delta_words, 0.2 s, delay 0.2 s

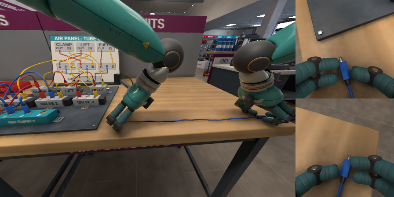R 386 201 277, 59 80 11, 37 -14 -92, 16, tips 0 -16 130, 12 15 130, -12 18 130. L -93 202 252, -58 81 5, 28 14 95, 16, tips 0 16 129, 12 -15 131, -12 -17 130. Base. Head 0 26. Camera 1058, 0 43 90, 100 0 0

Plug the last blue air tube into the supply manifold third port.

R left 1 down 1 away 1 tipaway 0 close 11t500504500i500493500m500494500 L down 1 away 1 tipaway 0 close 11t500496500i500508500m500507500 B500500500
